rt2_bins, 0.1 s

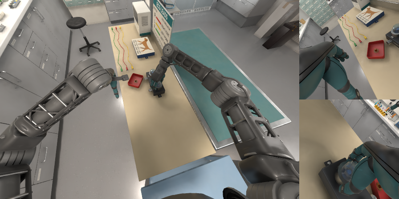R 595 -188 63, 0 1 -100, -51 86 1, 55, tips 15 11 125, 24 82 126, 6 81 126, -10 41 66. L 548 63 213, 0 0 -100, -100 0 0, 96, tips 15 12 123, 21 -106 124, 4 -106 125, -13 -107 122. Camera 221 -18 623, 44 -13 -89, -29 -96 0

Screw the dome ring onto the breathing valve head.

0 128 128 128 128 128 121 152 129 141 126 127 125 127 128 124 126 128 128 127 128 128 128 128 128 128 0 128 128 128 128 128 128 128 128 128 128 128 128
